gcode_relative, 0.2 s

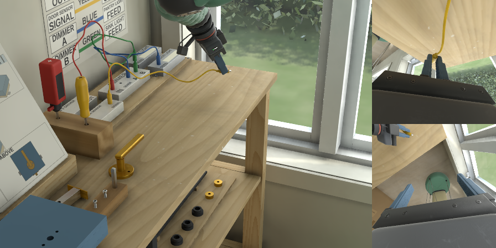R 637 -68 341, 0 0 -100, 0 -100 0, 110. L 795 32 68, -17 -41 -90, 86 -51 7, 11. Camera -252 1356 795, 59 -65 -48, -75 -66 -2

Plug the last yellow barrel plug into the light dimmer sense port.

T1 G91 G1 X-0.3 Y0.4 Z0.2
T2 G91 G1 X20.8 Y27.2 Z15.1 A7.5 B-8.4 C-4.6 S0.0
